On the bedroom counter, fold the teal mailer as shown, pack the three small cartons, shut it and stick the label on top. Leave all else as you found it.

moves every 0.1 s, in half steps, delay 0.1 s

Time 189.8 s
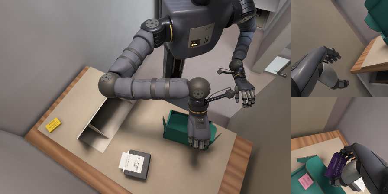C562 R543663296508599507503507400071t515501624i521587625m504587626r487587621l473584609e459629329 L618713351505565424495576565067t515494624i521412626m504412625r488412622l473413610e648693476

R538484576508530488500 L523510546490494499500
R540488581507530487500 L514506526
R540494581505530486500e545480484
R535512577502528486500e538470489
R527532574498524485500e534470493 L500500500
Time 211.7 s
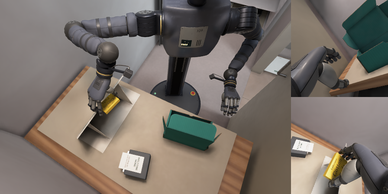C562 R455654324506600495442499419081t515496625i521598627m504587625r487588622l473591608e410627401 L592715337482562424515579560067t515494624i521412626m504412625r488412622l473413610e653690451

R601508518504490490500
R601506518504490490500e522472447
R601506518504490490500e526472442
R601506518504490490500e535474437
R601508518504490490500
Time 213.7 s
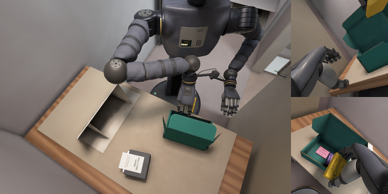C562 R540694333509599506478508403081t515496625i521598627m504587625r487588622l473591608e464626342 L592715337482562424515579560067t515494624i521412626m504412625r488412622l473413610e653691451

R490570447498492526500m501493500e532522489
R489560441494496524500
R493544452492500520500
R495526468493500513500
R495512485
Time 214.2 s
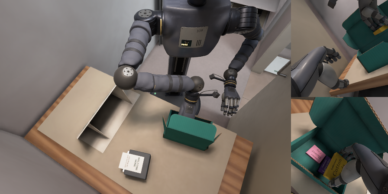C562 R537708320489599503481501402081t515496625i521598627m504587626r487588622l473591608e472632339 L592715337482562424515579560067t515494624i521412626m504412625r488412622l473413610e653690451

R497504497499500501500
hold
R500498500
R500500500
R500508497
R497520494
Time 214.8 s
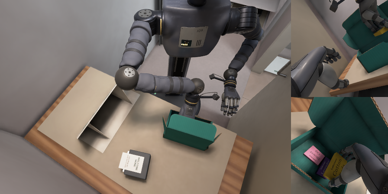C562 R537709320488599503481500402081t515496625i521598627m504587626r487588622l473591608e472632339 L592715337482562424515579560067t515494624i521412626m504412625r488412622l473413610e653690451

R497536492
R495548490
R497554494e510526498
R499552499
R500542500
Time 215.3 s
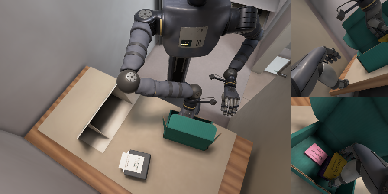C562 R536721318488599503481500402081t515496625i521598627m504587626r487588622l473591608e474640339 L592715337482562424515579560067t515494624i521412626m504412625r488412622l473413610e653691451

R500532500e500534503
R501522501e496534504
R500512500t500505501m500495499e493526504
Rt500502500m500498500
Rt500499500i500501500m500501500r500501500l500501500
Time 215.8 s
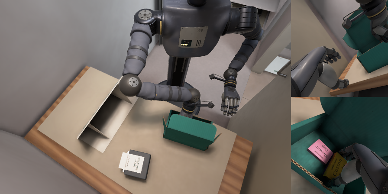C562 R536727318488599503481500402082t515495625i521598627m504587626r487588622l473591608e473646340 L592715337482562424515579560067t515494624i521412626m504412625r488412622l473413610e653690451

Rt500498500i500502500m500503501r500503500l500502499
Ri500501500m500502500l500502499
Ri500498500
Ri500496501
hold
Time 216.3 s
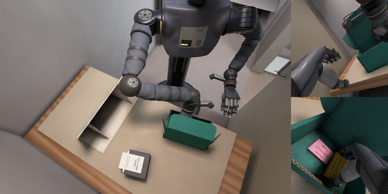C562 R536728318488599503481500402086t515493624i521597627m504589626r487591622l474590609e473646340 L592715337482562424515579560067t515494624i521412626m504412625r488412622l473413610e653690451

Ri500498500
hold
hold
R500494500t500499500i500502500m500502500r500502500l499505498
R499486501
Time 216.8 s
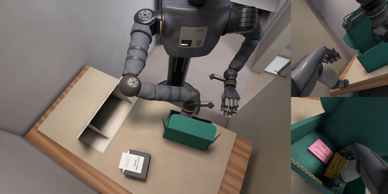C562 R536728318488599503481500402084t515493625i521594627m504590626r487591622l474590609e473646340 L592715337482562424515579560067t515494624i521412626m504412625r488412622l473413610e653690451

R499472501i500503500m500507500r500506500l499507497
R500458503t500503500i500501498m500497499r500496500l499499501
R503440508t500511500i500494498r500495500
R502426515t500511500i500493499m500496500r500496500e487458499
R496430534501496496500t500506500i500499500r500498500e479454502
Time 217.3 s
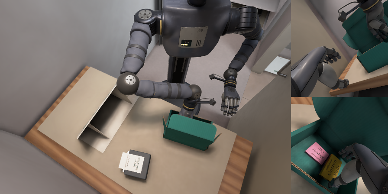C562 R536716319488599502481500402076t515499625i521593626m504589625r487590622l472590609e471639340 L592715337482562424515579560067t515494624i521412626m504412625r488412622l473413610e653691451

R486444553504492493500t500510501i500496501m500496500
R467466562501488493500t500502500i500497500m500498500
R449488564496486493500t500502499i500498499r500499500
R434504559494484495500t500499499i500499499
R428512551496484496500t500509500i500497500m500498500e415502538
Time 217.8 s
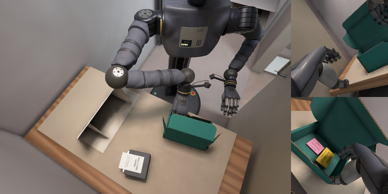C562 R528706334494600500491499400066t515506624i521589625m504587626r487588622l472590609e455634345 L592715337482562424515579560067t515494624i521412626m504412625r488412622l473413610e653691451

R439512536498486496500t500499500i500499500m500501500e426500541
R457510523500490497500t500498500e442498533
R478506509
R493502502501498501500
hold
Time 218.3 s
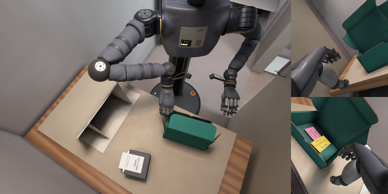C562 R516708341497600498500498400066t515506624i521588625m504588626r488588622l472590609e442634352 L592715337482562424515579560067t515494624i521412626m504412625r488412622l473413610e653690451

R501500499500500500500
R500500500
hold
hold
hold
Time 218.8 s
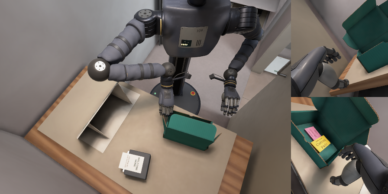C562 R516708341497600498501498400067t515506624i521588625m504588626r488588622l472590609e442634352 L592715337482562424515579560067t515494624i521412626m504412625r488412622l473413610e653690451

B496500500
B484500500
B469500499
B456500499
B449500499
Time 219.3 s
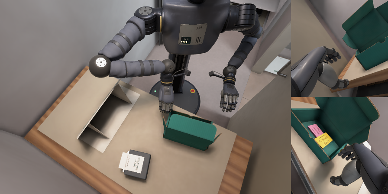C562 R516708353497600499500499400067t515506624i521588625m504588626r488588622l472590609e443634364 L592715348482562424515578560067t515494624i521412626m504412625r488412622l473413610e654691463

B449500499
B455500499
B466500499
B481500499
hold
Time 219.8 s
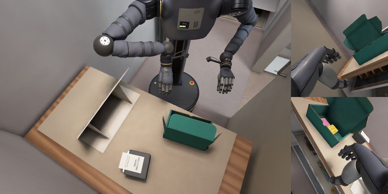C562 R517708376497600498500498400067t515506624i521588625m504588626r488588622l472590609e443634386 L593714371481562423515579560067t515494624i521412626m504412625r488412622l473413610e654690484

hold
hold
hold
hold
hold
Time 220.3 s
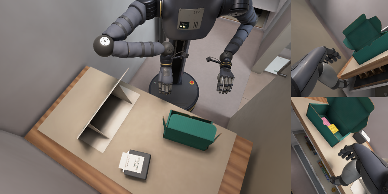C562 R517708375497600498500498400067t515506624i521588625m504588626r488588622l472590609e443634386 L593715370481562424515579560067t515494624i521412626m504412625r488412622l473413610e654691483

Re488536510
Re477572522
Re476586529
R499500501e480582530
Re487580532
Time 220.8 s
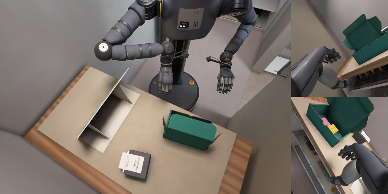C562 R517708375497600498500498400067t515506624i521588625m504588626r488588622l472590609e438651391 L593715370481562424515579560067t515494624i521412626m504412625r488412622l473413610e654690483

Re494578533
Re497578535
Re501576537
Re507574539
Re511574541
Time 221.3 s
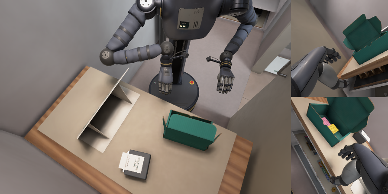C562 R517708375497600499500499400067t515506624i521588625m504588626r488588622l472590609e438672401 L593715370481562424515579560067t515494624i521412626m504412625r488412622l473413610e654690483

Re518572542
Re523572543
Re529570546
Re534568548
Re539566550
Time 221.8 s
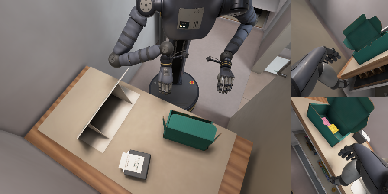C562 R517708375497600499500499400067t515506624i521588625m504588626r488588622l472590609e445692414 L593715370481562424515579560067t515494624i521412626m504412625r488412622l473413610e654690483

Re546564551
Re551560553
Re559556555
Re564552554
Re570548554
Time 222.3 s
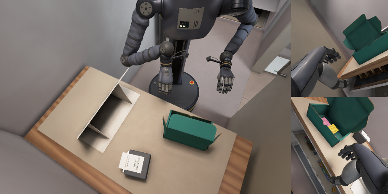C562 R517708375497600499500499400067t515506624i521588625m504588626r488588622l472590609e460708428 L593715370481562424515579560067t515494624i521412626m504412625r488412622l473413610e654690483

Re576542554
Re581536554
Re568524544
hold
hold
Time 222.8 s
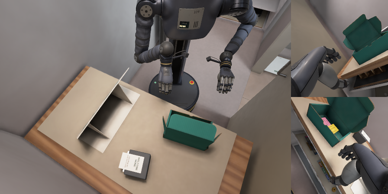C562 R517708375497600498500498400067t515506624i521588625m504588626r488588622l472590609e477716440 L593715370481562424515579560067t515494624i521412626m504412625r488412622l473413610e654690483

hold
R499502499 L500502500
R500512500e503514500 L500512500e500514500
R501528501e504532501 L500530500e500532500
R500542500e500542503 L500542500e500542500
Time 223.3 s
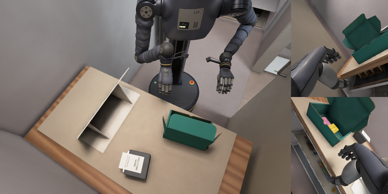C562 R517712375496600498500498400067t515506624i521588625m504588626r488588622l472590609e477719440 L593718370481562424515579560067t515494624i521412626m504412625r488412622l473413610e654694483

R500548500e497542506 L500548500e500542500
R500550500e496542507 L500550500e497542500
R500542500e499540501 L500542500e499542501
R500528500e505540488 L500526500e503538500
L500510500
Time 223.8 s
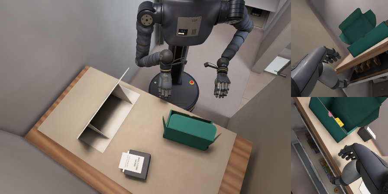C562 R517723375497600498500498400067t515506624i521588625m504588626r488588622l472590609e477730441 L593730370481562424515579560067t515494624i521412626m504412625r488412622l473413610e654705483

hold
hold
hold
hold
L498496490503496497500
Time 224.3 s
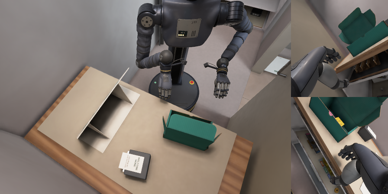C562 R517723375497600498500498400067t515506624i521588625m504588626r488588622l472590609e477731440 L593730370481562424515579560067t515494624i521412626m504412625r488412622l473413610e654706483

L496490477507492496500
L493482463512486492500
L490480452519482488500
L488480445525480485500
L488480442526480483500
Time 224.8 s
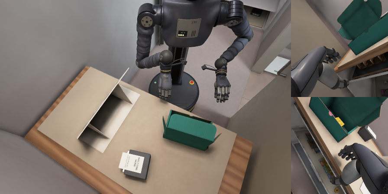C562 R517723375496600498500498400067t515506624i521588625m504588626r488588622l472590609e477731440 L591726359498573432512568572067t515494624i521412626m504412625r488412622l473413610e654713466

L485478443526478483500
R499498499 L485476443525478482500
R493490490497498500500e485494481 L487476441523480484500
R486478476496496502500e479490467 L488474437524484486500
R476460461492494503500e484486452 L489464432519494488500
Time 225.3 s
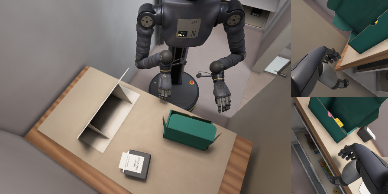C562 R515721372496600496501496400067t515506624i521588625m504588626r488588622l472590609e475730436 L588720344521585452506548588067t515494624i521412626m504412625r488412622l473413610e636725435

R470444447489492503500e479480440 L492454430515506492500
R464434439486490503500e469470430 L494444424510518498500
R462432435485490505500e468466432 L496436419507528501500
R461430433485490505500 L497434418506534503500
R461432433485490505500 L496432417507536504500
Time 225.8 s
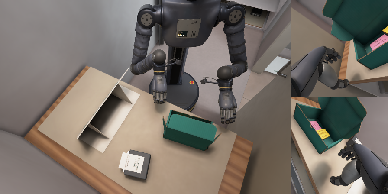C562 R505703355493598483511484402067t515506624i521588625m504588626r488588622l472590609e468722418 L586704323515589458524538589067t515494624i521412626m504412625r488412622l473413610e634716409

R465440429485490502500 L497432418506536505500
R469452425484488499500 L496434419504534504500
R477472416486486495500 L493438422503534506500
R487490406488484489500 L493444428502534507500
R492500400488484486500 L494464442500534508500
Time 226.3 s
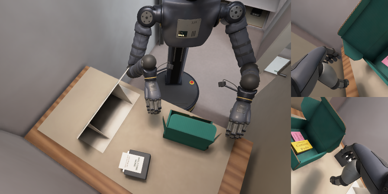C562 R498692332499596470522471407067t515506624i521588625m504588626r488588622l472590609e464715409 L583687301498592461551535578067t515494624i521412626m504412625r488412622l473413610e635699390

R495504400487484485500 L491484456498534511500
R497504410484484485500 L490498469495532514500
R500500424480484487500 L488504475492532517500
R504490449476484488500 L484506477491530519500
R509482473471486493500 L481504477491530519500
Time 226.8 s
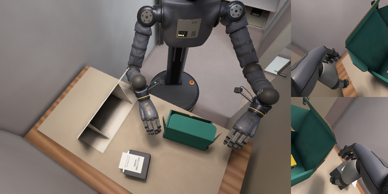C562 R498691309516589457532454417067t515506624i521588625m504588626r487588622l472590609e464713406 L579685292473588461568546558067t515494624i521412626m504412625r488412622l473412610e633695386

R512478490469488493500 L478502474491530519500
R513478495470488494500 L476500473489528520500
R510480498476490497500 L476498473491526519500
R506486500483494498500 L478500474492526517500
R503494500490496499500 L481500479492520514500
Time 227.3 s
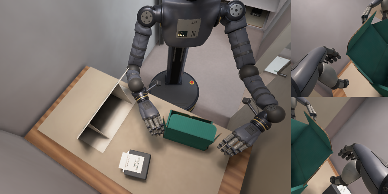C562 R501685306524575439537434434067t515506624i521588625m504588626r487588622l472590609e464716410 L571685285448578465570563534067t515494624i521412626m504412625r488412622l473413610e624691380

L485500486493514510500
R501500501
hold
L501500501500500500500
hold
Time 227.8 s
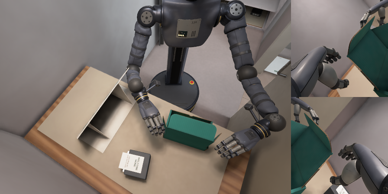C562 R501685306525574438537433435067t515506624i521588625m504588626r487588622l472590609e464716410 L569685283442574466569567528067t515494624i521412626m504412625r488412622l473413610e621688378

hold
R509502503 L493502504
R519504504 L485504513
R533506503 L475506524
R542508498e537510499 L467508527
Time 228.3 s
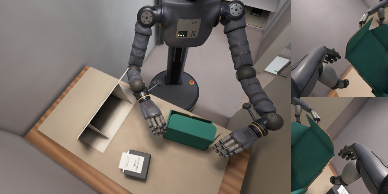C562 R505686307525574438537433435067t515506624i521588625m504588626r487588622l472590609e466717410 L566686286442574466569567528067t515494624i521412626m504412625r488412622l473413610e620692379

R542506496e538508494 L464506521
R538504494e528504493 L465502517
R531500493e514500491 L471502514
R525500496499500499500e503498494 L476500514499502501500
R520504505496498499500e490500505 L485504516497502503500
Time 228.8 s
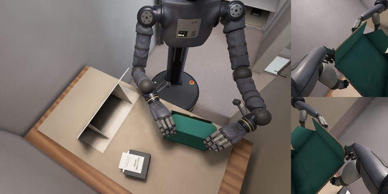C562 R515687305525574438537433436068t514504624i521588625m504588626r487588622l472590609e472717408 L558687291442574466569567527068t513495624i521412626m504412625r488412622l473413610e618696382

R516508512494496500500t502502500e485504513 L495510520497504503500t502499501
R512514519493494502500e485510522 L502514521494506503500
R509518522493494502500t503502500e488514527 L506518522493506504500t503499501
R509518522492494500500 L508518524493506504500t504498501
R508516524492494500500t504501501 L508518524493506504500
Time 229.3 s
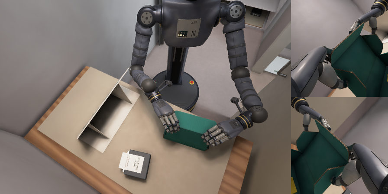C562 R518690310527570434541430442066t513506624i521588625m504588626r487588622l472590609e468720414 L558690296438570465568570520068t513495625i521412626m504412625r488412622l473412610e620702387

R507518525492494500500 L508516524493506504500t505498500
R508518524492494500500 L508518524493506504500t503500500r500503500l499500500
R506518522492492500500 L508520524493508504500t502495500i500504500m500502500r500506500l500503500
R506518522492492500500t503501500i501498500 L509518522492508506500t501495500r500505500l500502499
R506518522492492500500t503501500 L508516521492508506500t501494500i500505500m500503500r500504500l500501499
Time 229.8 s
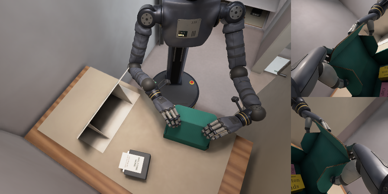C562 R520694317531565430545426451067t515506625i521589625m504588626r487588622l472590609e464722422 L561694303433565464566574510064t514492625i521413625m504413625r488416622l473416611e621708392

R508516521492494500500 L508516521493508504500t501492500i500506500m500504500r500503500l499501498
R505512515494496500500 L505512515494506503500i500506500m500504500r500504500l499502499
R503508508496496502500t503500500i500499501 L503508508497504503500t502495500l500503500
R503504503 L502504504m500503500r500504500l500503500
Rt502500500 Lt501498500i500502500m500501500
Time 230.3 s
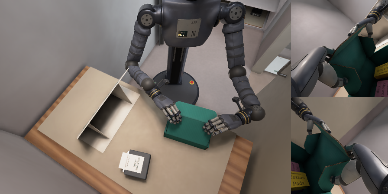C562 R521697321533561428548424457066t516506625i521588626m504588626r487588622l472590609e460722426 L562697307429561465564577504056t514489625i521417625m504418625r488421622l473419609e621710395

Lt501499500
Ri499500500 Lt501500500i500501500
R501502501499500499500t501500500
R503506508496498499500 L502504504499500501500
R508512518494496500500 L503508508496502502500t501500500
